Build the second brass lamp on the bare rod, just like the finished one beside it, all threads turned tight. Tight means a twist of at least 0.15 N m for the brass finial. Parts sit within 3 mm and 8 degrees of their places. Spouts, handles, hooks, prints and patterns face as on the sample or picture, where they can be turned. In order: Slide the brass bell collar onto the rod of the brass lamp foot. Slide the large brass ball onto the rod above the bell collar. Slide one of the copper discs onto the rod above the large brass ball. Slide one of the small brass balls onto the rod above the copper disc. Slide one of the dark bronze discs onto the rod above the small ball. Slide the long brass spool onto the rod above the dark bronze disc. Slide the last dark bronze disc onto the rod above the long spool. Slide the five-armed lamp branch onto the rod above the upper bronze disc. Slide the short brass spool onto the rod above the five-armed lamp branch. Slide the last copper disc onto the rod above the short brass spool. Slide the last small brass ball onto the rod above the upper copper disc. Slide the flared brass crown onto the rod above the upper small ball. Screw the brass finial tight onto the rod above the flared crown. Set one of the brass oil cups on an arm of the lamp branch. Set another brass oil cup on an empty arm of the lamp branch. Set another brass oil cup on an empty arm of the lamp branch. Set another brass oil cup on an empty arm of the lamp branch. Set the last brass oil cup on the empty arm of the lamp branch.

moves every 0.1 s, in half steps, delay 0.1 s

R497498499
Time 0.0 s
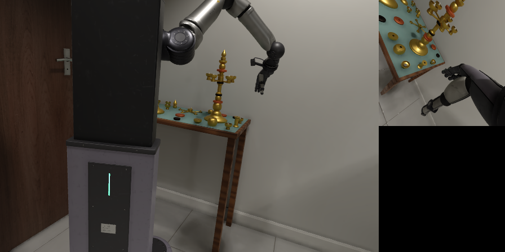C516 R581531540500600500504500600081t513490603i518589604m503590605r489590602e524443513

R497494499
R497480499e502484499
R498462501e500466500
R498444501e498450501
R498434501e496444502
R497436499e498444501
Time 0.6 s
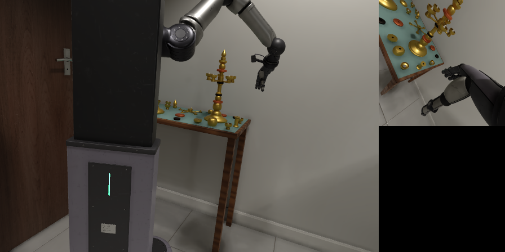C516 R581526540500600500504500600081t513490603i518589604m503590605r489590602e524439513

R497440499e500444500
R497442499e502444499
R498444501e502444499
R498452501e506448499
R498468501e509462500
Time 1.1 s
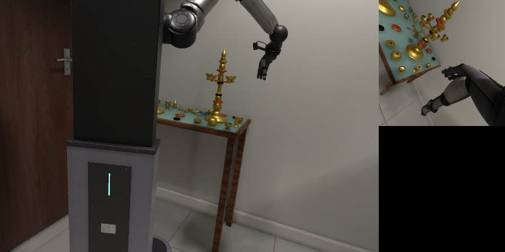C516 R581514540500600500504500600081t513490603i518589604m503590605r489590602e524427513

hold
hold
hold
hold
hold
Rm500497500
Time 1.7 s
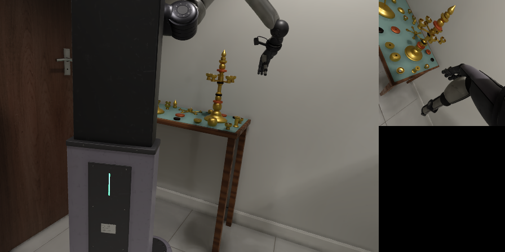C516 R581511540500600500504500600081t513490603i518589604m503590605r489590602e525422513

Ri498500500m500480498r500487501
Ri496500500m501457483r500463494
Ri496500500m502453463r502447471
Ri497500500m501470463r502459456
Rm501489477r502483463
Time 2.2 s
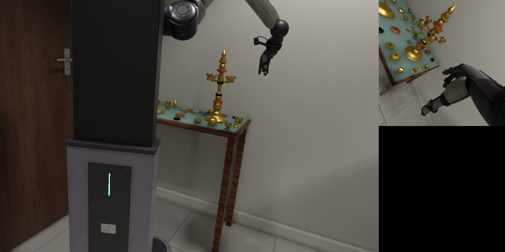C516 R581511540500600500504500600063t513490603i514589604m504541580r490542586e524422513

Rr501497482
R497498499m500499495r500499494
Rr500499496
R496500502r500500497
R489510510498498501500
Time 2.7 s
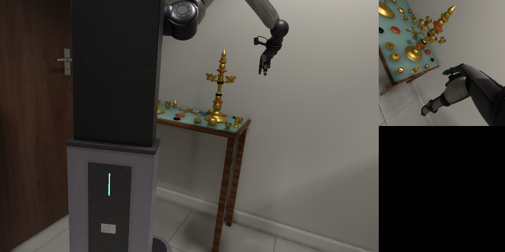C516 R581511540500600500504500600061t513489603i513589604m505537563r491533556e524422513

R475526521497494504500
R456546537495490507500e505514515
R436564551494486510500e507520519
R415582563492480511500e508524525
R392596570489476514500e507532532
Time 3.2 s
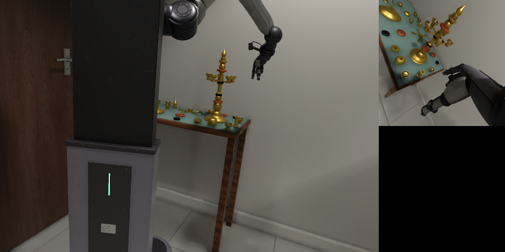C516 R574518546496600497498503600061t513489603i513589604m505537562r492534556e525424515

R367604575488474517500e507536537
R342608574489472519500e507542539
R320608569489470519500e506544539
R302602559490468520500e506548539
R289592550491466522500e505550538
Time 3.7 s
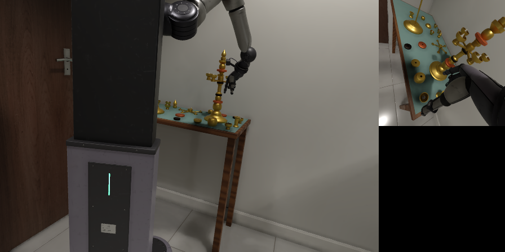C516 R545540561486598487479510597061t513489603i513589604m505537562r492534556e526431522

R282576540493466523500e506552535
R279558530495466522500e505552533
R283540520497468521500e505548529
R292522511499470521500e505544524
R308506506501474520500e504544522
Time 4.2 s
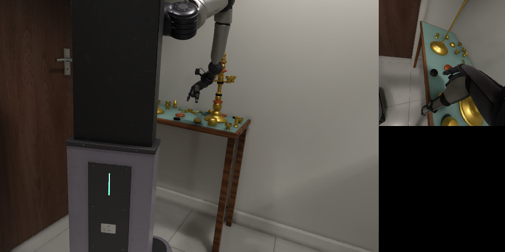C516 R502554568476594478456510589061t513489603i513589604m505537562r492534556e526441530

R327492501502476519500e504540518
R351482499502480519500e504534513
R376478495503484516500e503532512
R403478496503488512500e503524507
R429482496503492507500e503518505
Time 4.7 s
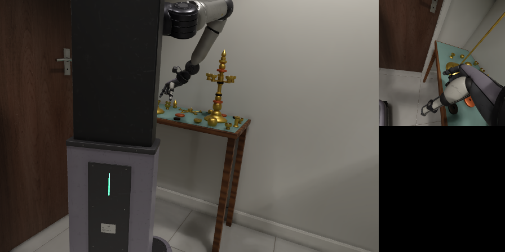C516 R471552568468591474442503581061t513489603i513589604m505537562r492534556e527449534

R456486497503494505500e502512504
R476492496
hold
R495498498
hold
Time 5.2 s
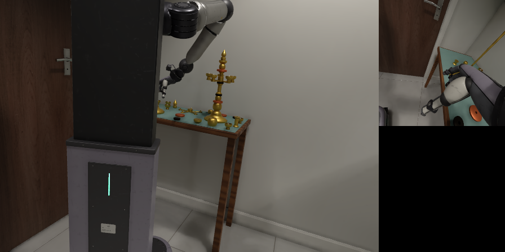C516 R464550567467591474439500579061t513489603i513589604m505537562r492534556e527451534

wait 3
R497498499
hold
hold
R496498497 B501500499
B506504496
B515509489
B525515481
B534520474
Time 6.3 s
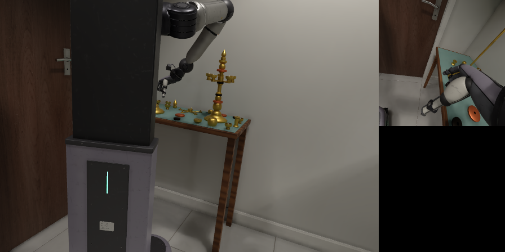C516 R464550570466591476441499581061t513489603i513589604m505537562r492534556e527451536

B542525468
B548528463
B553530459
B556531457
B557532456
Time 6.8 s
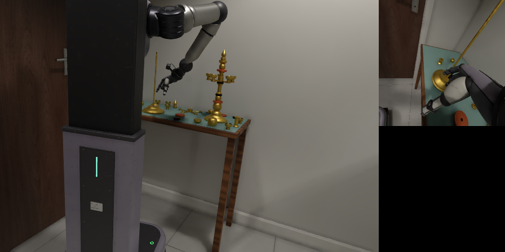C516 R465550594463591480452500588061t513489603i513589604m505537562r492534556e524451550

B556532457
B554531459
B549528463
B543524467
B535520473
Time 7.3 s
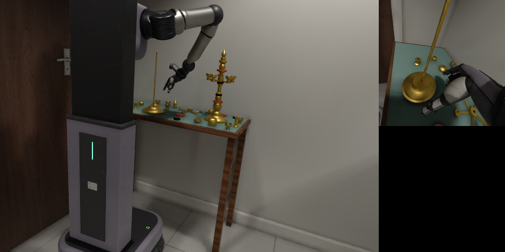C516 R471550621460591486466500594061t513489603i513589604m505537562r492534556e522451568

B527516479
B517510487
B507504494
hold
hold
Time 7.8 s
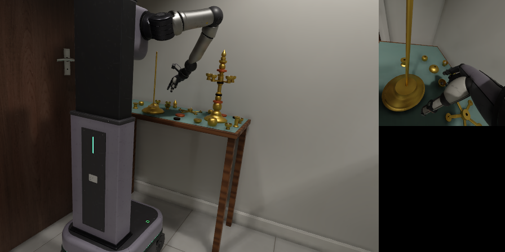C516 R474550630459591488472500596061t513489603i513589604m505537562r492534556e522451575

hold
hold
hold
hold
hold
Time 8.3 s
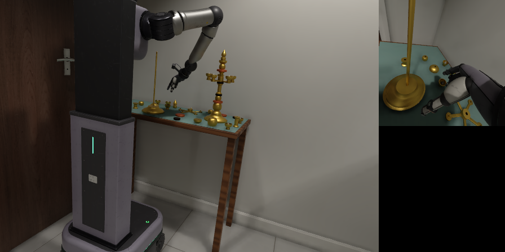C516 R474550629459591488472500596061t513489603i513589604m505537562r492534556e522451575

hold
hold
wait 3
R484502523501500496500t500502501i500498501
R469508548503500491500t500505501i500496501
R456524579504498484500
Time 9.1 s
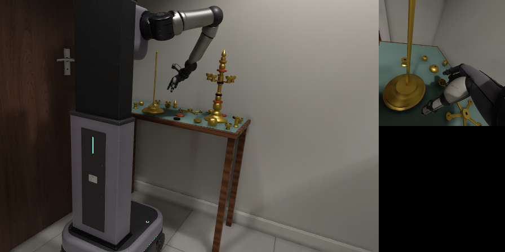C516 R474550630460591488472500596060t513490603i513588604m505537562r492534556e522452576

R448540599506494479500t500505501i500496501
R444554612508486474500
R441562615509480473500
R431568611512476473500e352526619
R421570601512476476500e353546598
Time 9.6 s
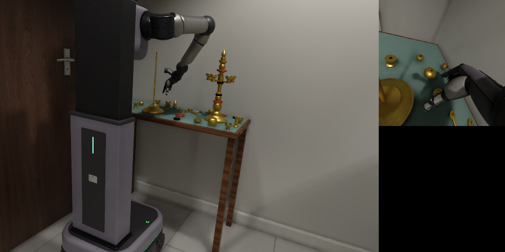C516 R465559648473596489466501594050t513496605i513580607m505537562r492534556e512461591

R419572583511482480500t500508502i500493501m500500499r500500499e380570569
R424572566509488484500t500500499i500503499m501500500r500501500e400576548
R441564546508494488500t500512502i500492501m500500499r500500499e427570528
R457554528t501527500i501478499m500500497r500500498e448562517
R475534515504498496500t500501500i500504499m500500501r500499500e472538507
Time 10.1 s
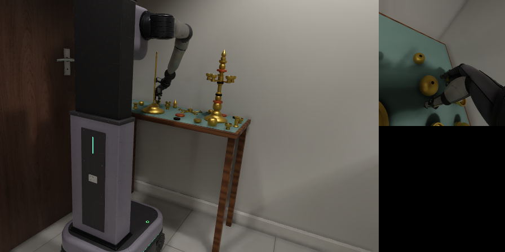C516 R451573664487599493455501589042t513501606i513574608m505536562r492534555e487472606

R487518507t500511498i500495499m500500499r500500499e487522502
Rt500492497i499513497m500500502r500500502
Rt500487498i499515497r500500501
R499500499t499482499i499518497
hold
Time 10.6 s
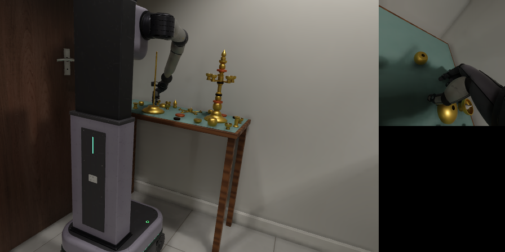C516 R448578666489599495454500589032t513509605i513570607m505536562r492534555e483477607

R499498499
R500484500500494500500
R503468506501486499500
R512452511503474497500
R525444518503466494500
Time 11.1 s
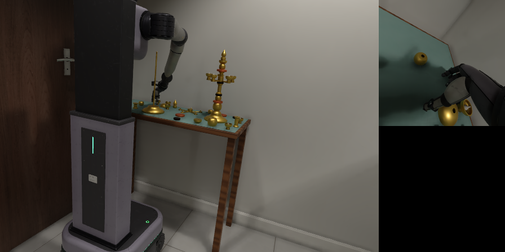C516 R448576667489599495452500588051t512496605i512582605m505536562r492534555e481475607

R547456523504460493500
R571478523505458491500
R573508516505460491500
R560532507504464493500
R537546499503472494500
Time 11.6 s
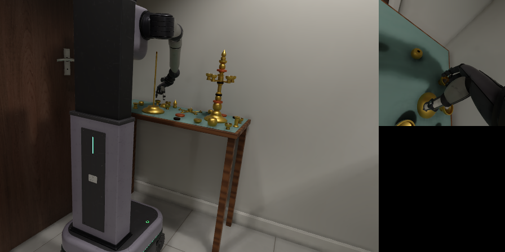C516 R458570671495600496431499573051t512496605i512582605m505536562r492534555e476472608

R521546495503478497500
R510534495
hold
R500508497501498499500
R499502499
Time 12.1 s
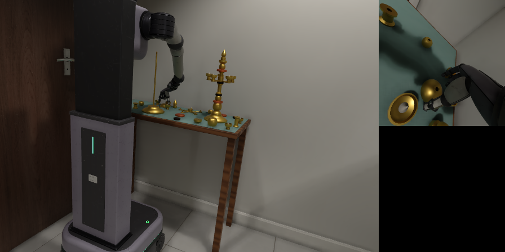C516 R463578671497600497422500562051t512496605i512582605m505536562r492534555e477483607

hold
hold
R501508501t500502500i500498500
R503516503t500504500i500495500
R504522501
